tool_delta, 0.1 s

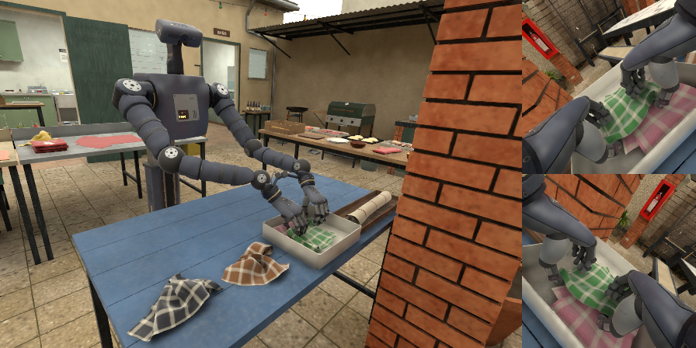R 148 492 846, 20 98 4, 85 -16 -50, 38, tips 15 20 124, 21 73 125, 4 73 125, -13 73 121, -27 75 109. L 218 494 917, -4 98 -19, -51 14 85, 38, tips 15 -20 124, 21 -73 125, 4 -74 125, -13 -73 121, -27 -76 109. Base. Camera 529, 1 32 95, 100 -4 0

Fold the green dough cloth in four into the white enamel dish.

R499501500500501500499t500500500i500500500m500500500r500499500l500500501 L500499499500500500501t500501500i500500500r500500500l500500500 B500500500
